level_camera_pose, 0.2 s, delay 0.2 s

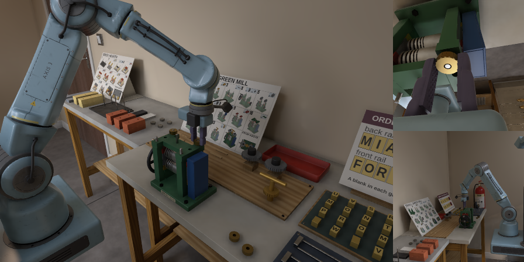R 10 337 656, -1 100 1, 72 1 -70, 25. Base. Camera 1369, 0 42 91, 100 1 0
R503584414499600501572501430025 B500500500

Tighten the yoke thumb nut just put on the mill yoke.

R500585413500600502490502400014
